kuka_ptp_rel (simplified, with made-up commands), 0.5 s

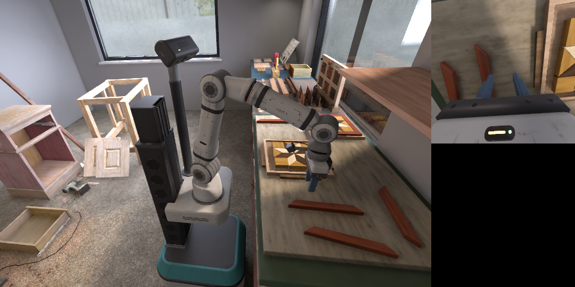R joints 19 6 105 0 69 -18, 476 -143 91, 0 0 -100, 3 100 0, 43. Torso joints 248. Base. Camera 247 -730 630, -15 83 -54, 99 14 -5

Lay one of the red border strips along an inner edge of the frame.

PTP_REL {A1 4.59, A2 2.88, A3 -2.01, A4 -0.27, A5 -0.60, A6 -3.82}
